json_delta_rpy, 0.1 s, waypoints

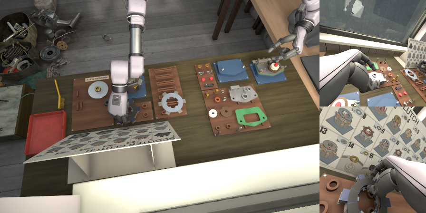R 513 -442 39, 18 -1 -98, 95 -27 17, 5, tips 14 31 124, 21 59 125, 5 44 63, -12 42 56, -28 39 51. L 377 219 183, 0 -78 -62, -100 0 0, 16, tips 15 -25 124, 22 -68 125, 5 -43 74, -11 -40 66, -27 -37 60. Base. Camera 831 -335 814, -41 6 -91, 15 99 0

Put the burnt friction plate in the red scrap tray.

{"right": {"position": {"x": 0.0, "y": -1.0, "z": 13.0}, "rotation": {"roll": 0.0, "pitch": 0.1, "yaw": 0.0}, "grip": 0.00, "thumb": {"thumb_x": 1.6, "thumb_y": 11.5, "thumb_z": -2.8}, "index": {"index_x": -0.9, "index_y": -11.3, "index_z": -3.8}, "middle": {"middle_x": 0.0, "middle_y": 0.8, "middle_z": -0.5}, "ring": {"ring_x": 0.0, "ring_y": 0.7, "ring_z": -0.6}, "little": {"little_x": 0.1, "little_y": 0.7, "little_z": -0.6}}, "left": {"position": {"x": 0.5, "y": -0.4, "z": -0.2}, "rotation": {"roll": 0.4, "pitch": 0.3, "yaw": 0.4}, "thumb": {"thumb_x": 0.0, "thumb_y": 0.2, "thumb_z": 0.0}, "index": {"index_x": -0.3, "index_y": 0.8, "index_z": 0.0}, "middle": {"middle_x": 0.0, "middle_y": 0.0, "middle_z": 0.1}, "ring": {"ring_x": -0.2, "ring_y": 0.0, "ring_z": 0.1}, "little": {"little_x": -0.2, "little_y": -0.7, "little_z": -0.5}}, "base": {"forward": -0.7, "left": -0.5, "turn_left": 0.0}}
